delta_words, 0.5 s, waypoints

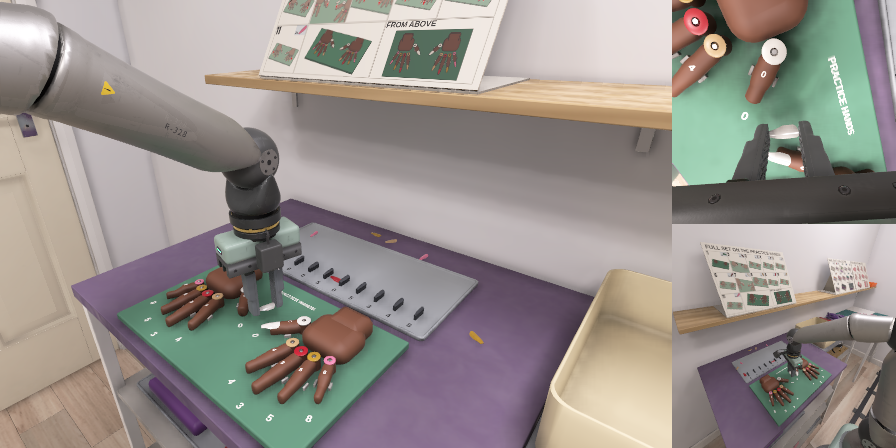R -115 367 517, 0 100 0, 83 0 56, 27. Base. Camera 414, -1 42 91, 100 2 0

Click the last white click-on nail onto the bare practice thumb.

R left 30 up 14 away 7 tipaway 2 ccw 43 tipright 1 close 2 B500499500
